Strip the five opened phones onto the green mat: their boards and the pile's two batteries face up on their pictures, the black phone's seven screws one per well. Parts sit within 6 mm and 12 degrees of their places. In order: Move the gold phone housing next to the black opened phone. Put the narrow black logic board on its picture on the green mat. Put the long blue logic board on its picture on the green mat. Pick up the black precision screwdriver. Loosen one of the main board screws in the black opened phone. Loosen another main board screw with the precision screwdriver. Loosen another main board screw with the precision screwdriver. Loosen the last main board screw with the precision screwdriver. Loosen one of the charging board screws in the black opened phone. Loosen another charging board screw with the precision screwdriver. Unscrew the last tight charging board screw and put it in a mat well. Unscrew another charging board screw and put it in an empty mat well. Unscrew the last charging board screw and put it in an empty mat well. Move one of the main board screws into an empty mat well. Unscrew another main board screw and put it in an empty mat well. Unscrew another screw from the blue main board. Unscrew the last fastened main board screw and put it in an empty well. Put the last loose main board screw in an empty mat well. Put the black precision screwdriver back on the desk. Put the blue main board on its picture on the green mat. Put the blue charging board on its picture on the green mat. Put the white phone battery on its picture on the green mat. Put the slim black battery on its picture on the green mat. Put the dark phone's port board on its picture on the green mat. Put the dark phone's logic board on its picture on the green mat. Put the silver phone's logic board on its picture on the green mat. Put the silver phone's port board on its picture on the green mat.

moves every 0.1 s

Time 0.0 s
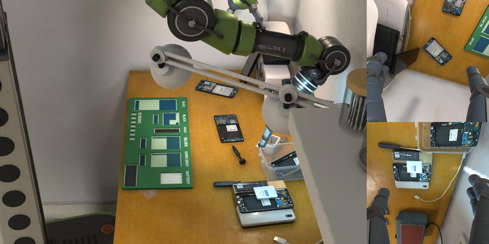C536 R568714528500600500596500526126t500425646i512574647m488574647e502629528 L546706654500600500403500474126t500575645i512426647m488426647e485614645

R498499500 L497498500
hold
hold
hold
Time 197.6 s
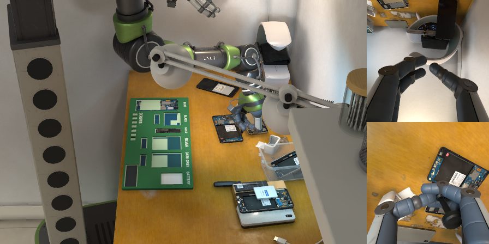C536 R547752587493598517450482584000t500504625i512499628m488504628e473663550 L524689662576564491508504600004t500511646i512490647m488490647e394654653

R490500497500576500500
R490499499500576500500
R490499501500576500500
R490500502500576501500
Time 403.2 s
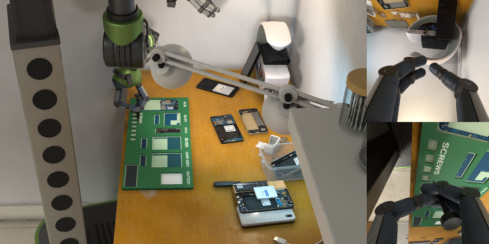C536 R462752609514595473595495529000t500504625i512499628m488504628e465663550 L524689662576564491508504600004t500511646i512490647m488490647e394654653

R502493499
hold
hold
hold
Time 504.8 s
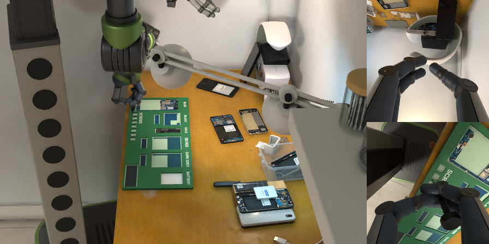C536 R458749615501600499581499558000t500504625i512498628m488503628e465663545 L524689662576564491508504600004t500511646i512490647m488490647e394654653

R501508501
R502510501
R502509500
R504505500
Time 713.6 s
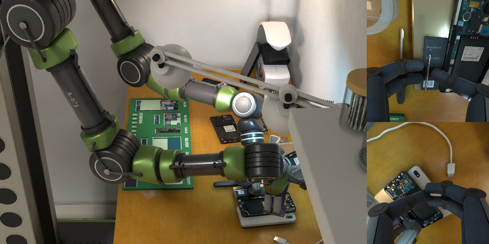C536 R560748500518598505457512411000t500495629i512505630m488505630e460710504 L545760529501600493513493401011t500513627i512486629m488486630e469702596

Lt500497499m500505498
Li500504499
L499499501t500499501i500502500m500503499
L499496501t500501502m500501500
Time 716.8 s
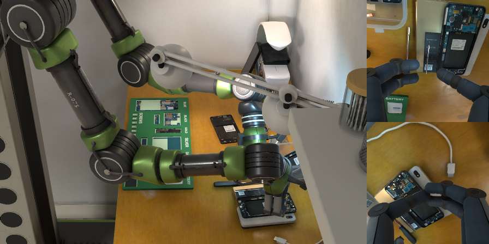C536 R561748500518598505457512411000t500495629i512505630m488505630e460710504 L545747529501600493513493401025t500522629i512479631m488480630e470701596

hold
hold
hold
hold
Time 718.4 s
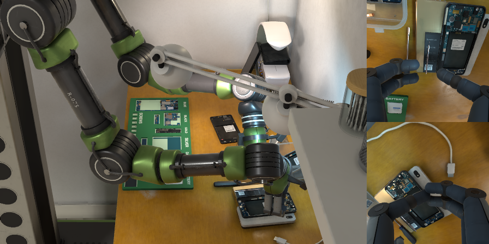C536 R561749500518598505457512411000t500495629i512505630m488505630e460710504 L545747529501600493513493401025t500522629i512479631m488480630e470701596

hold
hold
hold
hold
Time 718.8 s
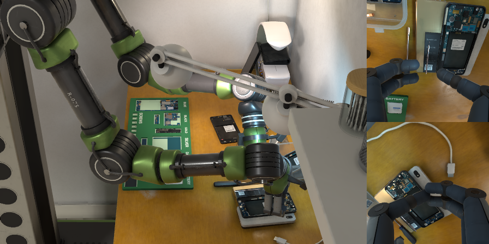C536 R561749500518598505457512411000t500495629i512505630m488505630e460710504 L545747529501600493513493401025t500522629i512479631m488480630e470701596

hold
hold
hold
hold
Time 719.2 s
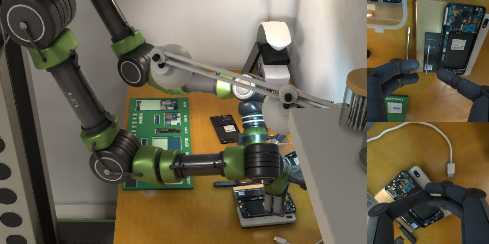C536 R561749500518598505457512411000t500495629i512505630m488505630e460710504 L545747529501600493513493401025t500522629i512479631m488480630e470701596

hold
hold
hold
hold
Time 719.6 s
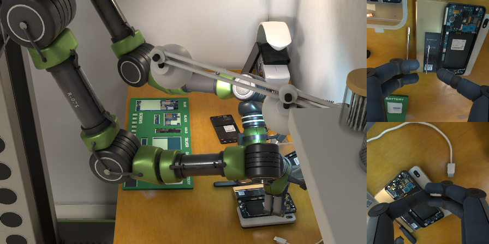C536 R561749500518598505457512411000t500495629i512505630m488505630e460710504 L545747529501600493513493401025t500522629i512479631m488480630e470701596

hold
hold
hold
hold
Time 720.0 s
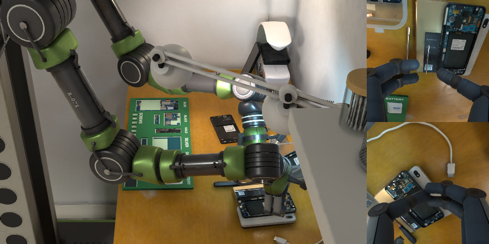C536 R561749500518598505457512411000t500495629i512505630m488505630e460710504 L545747529501600493513493401025t500522629i512479631m488480630e470701596

hold
hold
hold
hold
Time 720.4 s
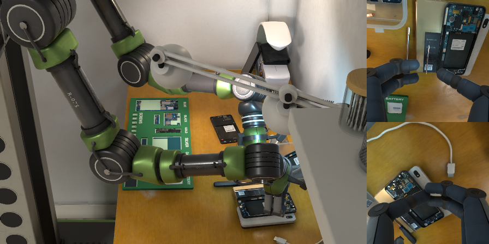C536 R561749500518598505457512411000t500495629i512505630m488505630e460710504 L545747529501600493513493401025t500522629i512479631m488480630e470701596

hold
hold
hold
hold
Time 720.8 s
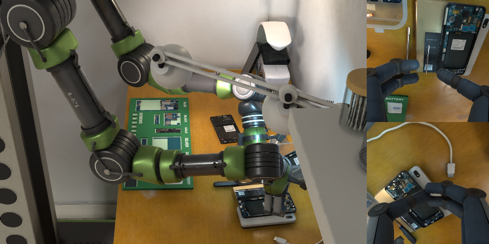C536 R561749500518598505457512411000t500495629i512505630m488505630e460710504 L545747529501600493513493401025t500522629i512479631m488480630e470701596

hold
hold
hold
hold
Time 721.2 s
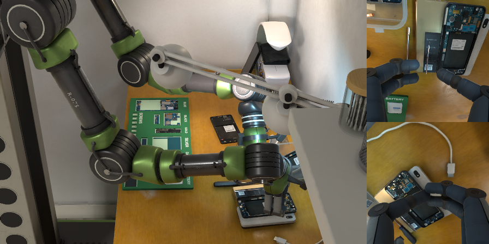C536 R561749500518598505457512411000t500495629i512505630m488505630e460710504 L545747529501600493513493401025t500522629i512479631m488480630e470701596

hold
hold
hold
hold
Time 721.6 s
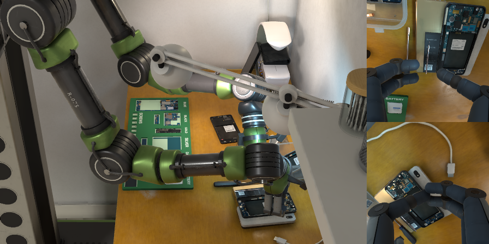C536 R561749500518598505457512411000t500495629i512505630m488505630e460710504 L545747529501600493513493401025t500522629i512479631m488480630e470701596

hold
hold
hold
hold
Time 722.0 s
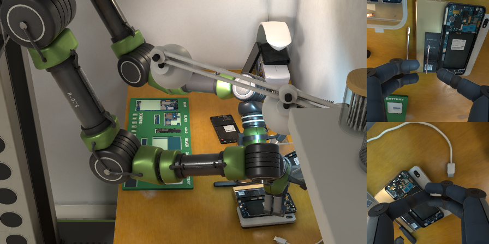C536 R561749500518598505457512411000t500495629i512505630m488505630e460710504 L545747529501600493513493401025t500522629i512479631m488480630e470701596

hold
hold
hold
hold
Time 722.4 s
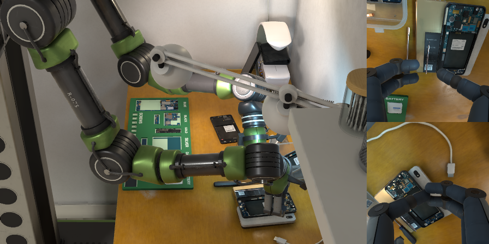C536 R561749500518598505457512411000t500495629i512505630m488505630e460710504 L545747529501600493513493401025t500522629i512479631m488480630e470701596

hold
hold
hold
hold
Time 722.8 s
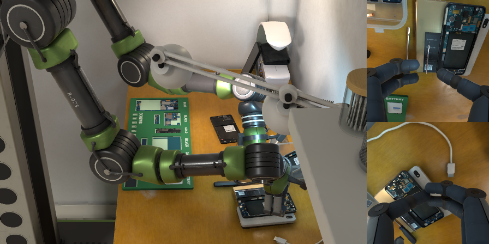C536 R561749500518598505457512411000t500495629i512505630m488505630e460710504 L545747529501600493513493401025t500522629i512479631m488480630e470701596

hold
hold
hold
hold
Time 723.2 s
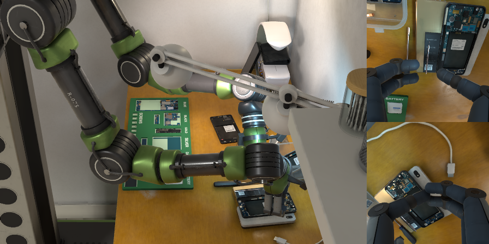C536 R561749500518598505457512411000t500495629i512505630m488505630e460710504 L545747529501600493513493401025t500522629i512479631m488480630e470701596

hold
hold
hold
hold
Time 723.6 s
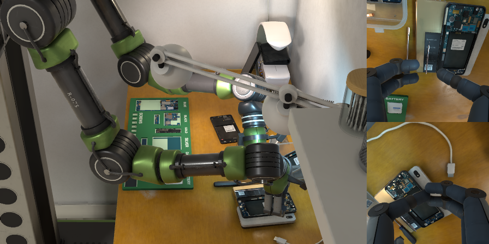C536 R561749500518598505457512411000t500495629i512505630m488505630e460710504 L545747529501600493513493401025t500522629i512479631m488480630e470701596

L498506502501500500500
L497513504503499500500
L496520505504499500500
L496521506505498500500
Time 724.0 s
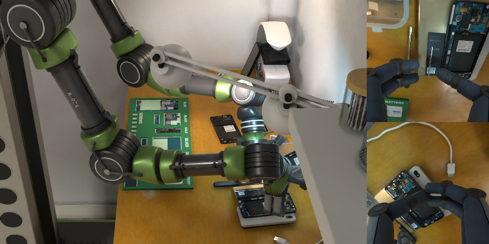C536 R561749500518598505457512411000t500495629i512505630m488505630e460710504 L545751530501600496514496401025t500522629i512479631m488480630e469702596

L496520506504499501500
L496518505504499501500
L497514504
L498509502
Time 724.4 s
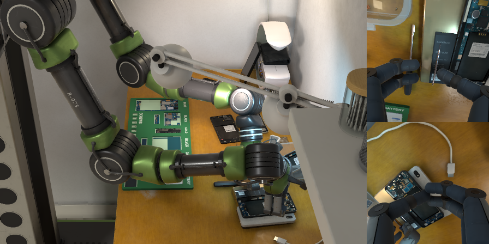C536 R561749500518598505457512411000t500495629i512505630m488505630e460710504 L544758531500600500515500401025t500522629i512479631m488480630e469702596

L499506501
L499505501
hold
hold
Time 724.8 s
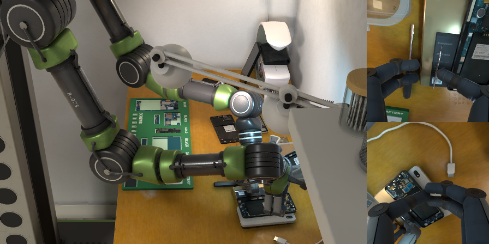C536 R561749500518598505457512411000t500495629i512505630m488505630e460710504 L544759531500600500515501401025t500522629i512479631m488480630e469702596

hold
hold
hold
hold
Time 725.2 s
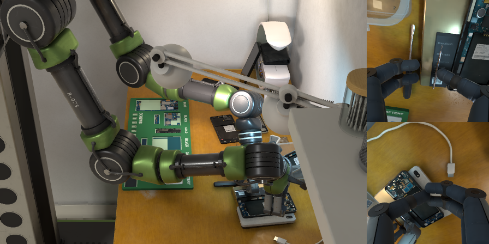C536 R561749500518598505457512411000t500495629i512505630m488505630e460710504 L544759531500600500515500401025t500522629i512479631m488480630e468702596

hold
hold
L499500501
hold
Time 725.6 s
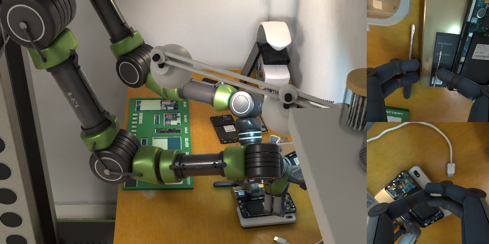C536 R561748500518598505457512411000t500495629i512505630m488505630e460710504 L544759531500600500515500401025t500522629i512479631m488480630e468702596

hold
hold
hold
L499500501
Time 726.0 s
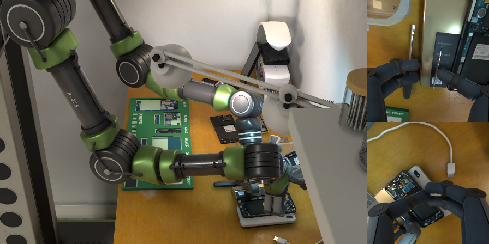C536 R560748500518598505457512411000t500495629i512505630m488505630e460710504 L544759531500600500515500401025t500522629i512479631m488480630e468702596

Lt500500501
L499501501
hold
hold
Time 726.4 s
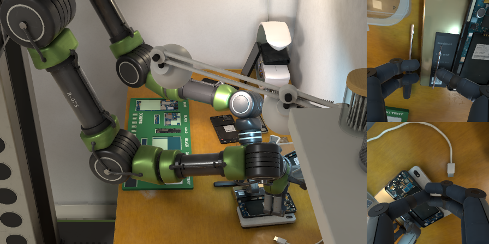C536 R560748500518598505457512411000t500495629i512505630m488505630e460710504 L544759531500600500515500401025t500521629i512479631m488480630e468702596

hold
hold
Lt500501501
hold
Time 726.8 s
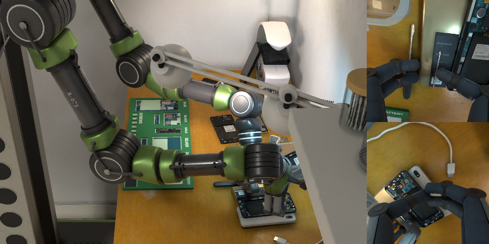C536 R560748500518598505457512411000t500495629i512505630m488505630e460710504 L544759531500600500515500401025t500521629i512479631m488480630e468702596

hold
L499500501t500502501
L499499502
L499498503
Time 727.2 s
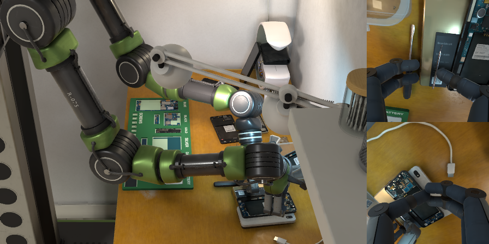C536 R561749500518598505457512411000t500495629i512505630m488505630e460710504 L544759531500600500515500401025t500522629i512479631m488480630e468702596

L499499504
L498499505t500501501
L498499505
L498499505
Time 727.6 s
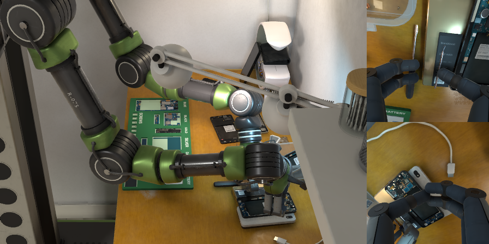C536 R560748500518598505457512411000t500495629i512505630m488505630e460710504 L543759533500600500515500401027t500523630i512479631m488480630e468703597

L499500505
L499500505t500499500
L499500505
L498500505t500499499
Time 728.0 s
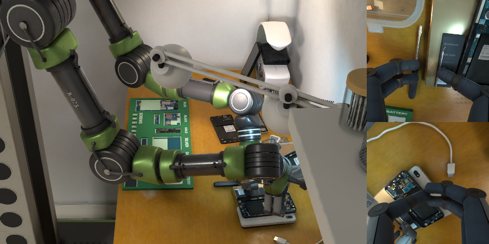C536 R560748500518598505457512411000t500495629i512505630m488505630e460710504 L543759534500600500515500401026t500522630i512479631m488480630e467703597

L498500505t500499499
L498498505
L499497504
L499493502
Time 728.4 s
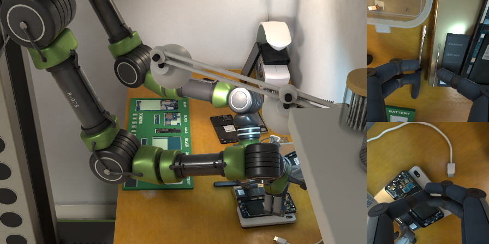C536 R561748500518598505457512411000t500495629i512505630m488505630e460710504 L543759535500600500515500401025t500522629i512479631m488480630e467704598

L499489500
L499482498
L500478497
L500481498
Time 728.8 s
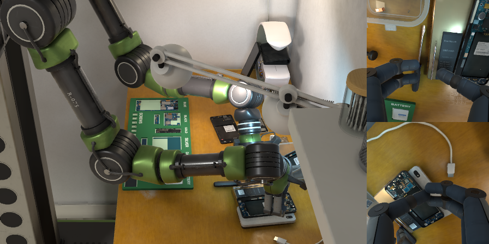C536 R561748500518598505457512411000t500495629i512505630m488505630e460710504 L543753535500600500515500401025t500522629i512479631m488480630e467703598

hold
hold
hold
hold
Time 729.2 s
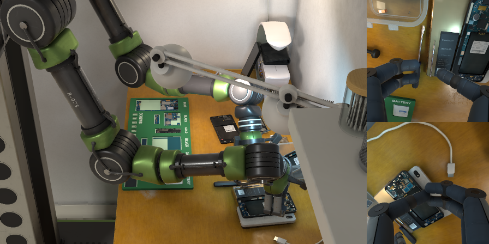C536 R561749500518598505457512411000t500495629i512505630m488505630e460710504 L543752534500600500515500401025t500522629i512479631m488480630e467703598

hold
hold
hold
hold
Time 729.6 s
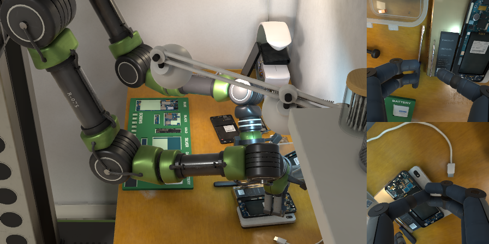C536 R561748500518598505457512411000t500495629i512505630m488505630e460710504 L543752534500600500515500401025t500522629i512479631m488480630e467703597

hold
hold
hold
hold
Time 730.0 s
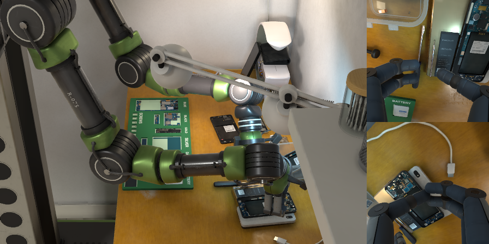C536 R561749500518598505457512411000t500495629i512505630m488505630e460710504 L543752534500600500515500401025t500522629i512479631m488480630e467703597

hold
Rt500497503i500504503m500504503
Rt500474518i500524517m500524517
Rt500448520i500544521m500544521
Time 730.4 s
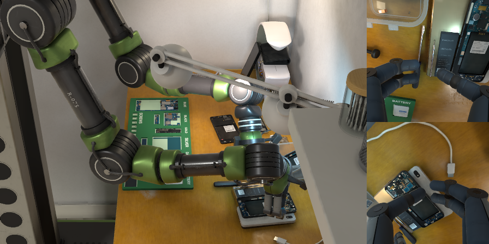C536 R561749500518598505457512411021t500480642i512518642m488518642e460710504 L543752534500600500515500401025t500522629i512479631m488480630e467703598

Rt500442511i500554512m500554512
Rt500455499i500540501m500540501
Ri500524496m500524496
Ri500515496m500515496
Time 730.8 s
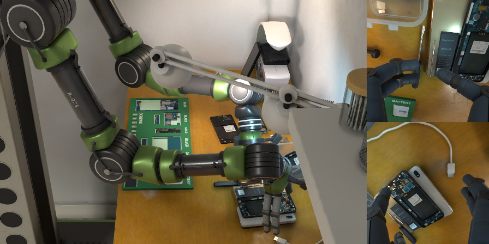C536 R561749500518598505457512411123t500427646i512567648m488567648e460710504 L543752534500600500515500401025t500522629i512479631m488480630e467703598

hold
B500501499
B501507490
B502518474
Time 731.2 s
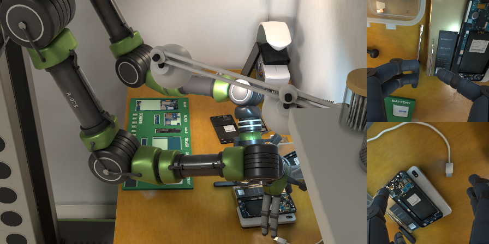C536 R559749499518598504455512411126t500425645i512574647m488573647e460710504 L543752533500600501513501401025t500522629i512479631m488480630e468703598

B504530456
B505538445
B506539443
B505533452
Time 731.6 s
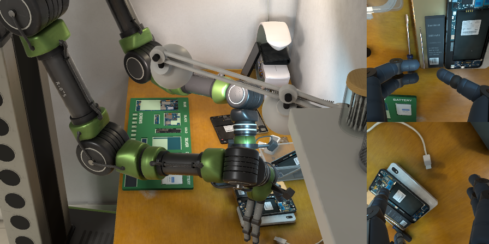C536 R550748492518598501442512419126t500425645i512574646m488574647e452710511 L538752529500600500498500400025t500522629i512479631m488480630e474703603

B503521469
hold
hold
hold
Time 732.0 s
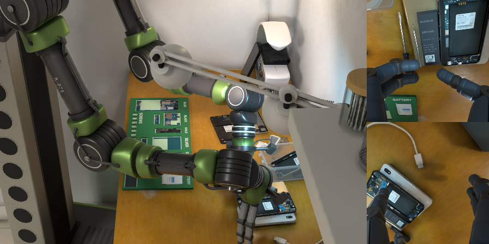C536 R547749490518598501439512421126t500425645i512574646m488574647e450710514 L538752527500600500495500400025t500522629i512479631m488480630e476703604

hold
hold
hold
R500498510500505501500t500507500i500493500m500493500 L502496510500498501500 B500500500
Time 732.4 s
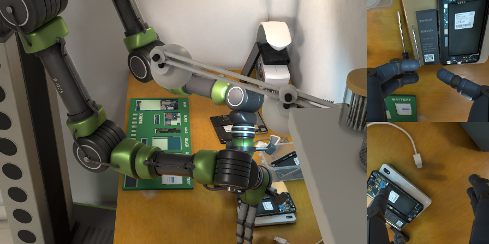C536 R547748490518598501439512421126t500425646i512573647m488573647e450710514 L538752527500600500495500400025t500522629i512479631m488480630e476703604

R499499518500510502500t500512500i500488500m500488500 L504492518501496501500
R499498530500517504500t500511500i500488500m500489500 L507487530501494502500
R499498538500521505500t500511500i500489500m500489500 L510484538501493503500
R500497543500524506500t500511500i500489500m500489500 L512483544501492503500
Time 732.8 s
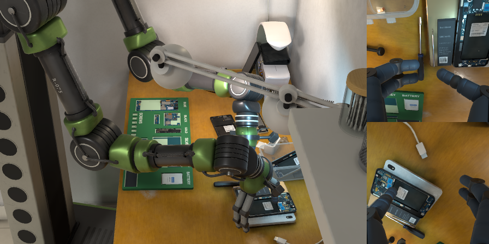C536 R547748499513599498425508435100t500440646i512558647m488558647e447711518 L540748537497600501501501400025t500522629i512479631m488480630e476705608

R500498544501525506500t500511500i500489500m500489500 L512483545501492503500
R500498543501525506500t500511500i500490500m500490500 L512483544501491503500
R499498543502525506500t500502500i500498500m500498500 L512482544501491503500
R500497543502525506500t500501500i500498500m500498500 L511482544501491504500
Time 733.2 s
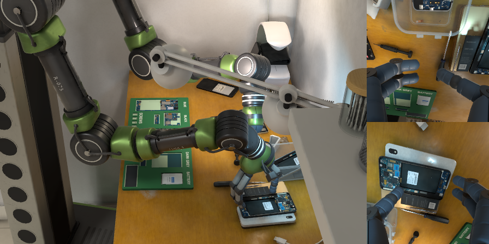C536 R547748514504600497408503460082t500450646i512549647m488549647e446712524 L544742552494600502512502401025t500522629i512479631m488480630e476707614

R500498542503525505500t500501500 L511483543501492504500
R500498536503521504500t500505500i500496500m500496500 L509486536501493503500
R499499527502516503500t500499500i500499500m500500499 L507489527501495502500
R499499516501509502500t500503500i500497500m500497500 L504493516
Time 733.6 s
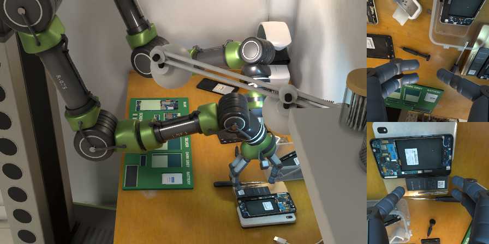C536 R547748525499600499402499482078t500452646i512546647m488547646e446712528 L548737563490599501519503402025t500522629i512479631m488480630e477707618

R499499507t500499500i500500499m500499500
Rt500504500i500497500m500497500
Rt500500499i500501500m500501500
Ri500501500m500501500
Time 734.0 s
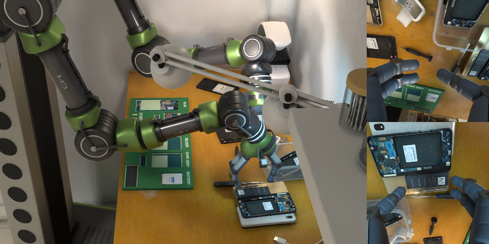C536 R547748526498600499401498484075t500454645i512545647m488546647e447712528 L548737564490599502520504402025t500522629i512479631m488480630e477707619

Rt500499500i500501500m500501500
R499503501
R498509501501501499500
R498515502
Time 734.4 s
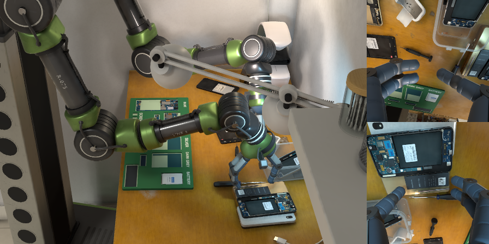C536 R547749527499600500401499485076t500453646i512546646m488546647e446712528 L548737564490599502520504402025t500522629i512479631m488480630e477707619

R497517503501502499500
R498516503
R498512502
R499509501
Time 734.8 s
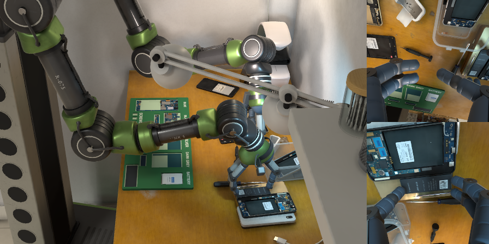C536 R547755527499600500401499486076t500453646i512546646m488546647e444713528 L548737564490599502520504402025t500522629i512479631m488480630e477707619

R499507500
hold
R499502500
hold
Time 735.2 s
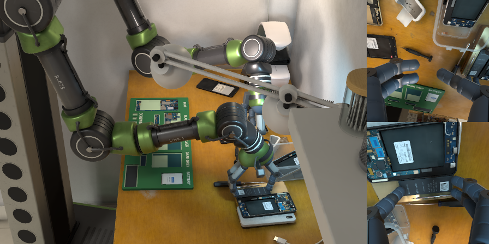C536 R547756527500600500401500486076t500453646i512546646m488546647e444713528 L548737564490599502520504402025t500522629i512479631m488480630e477707619

hold
Rt500505500i500495500m500495500
hold
Ri500495500m500495500
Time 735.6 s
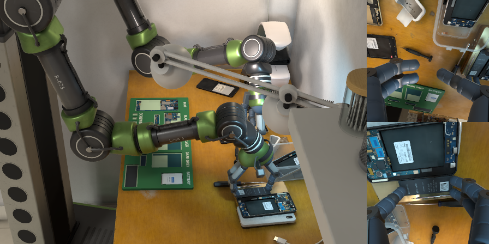C536 R547756527500600500401500486071t500455646i512543646m488543646e444713528 L548737564490599502520504402025t500522629i512479631m488480630e477707619

Rt500505500i500495500m500495500
Rt500502500i500499500m500499500
Rt500506500i500496500m500496500
Rt500509499i500494500m500494500
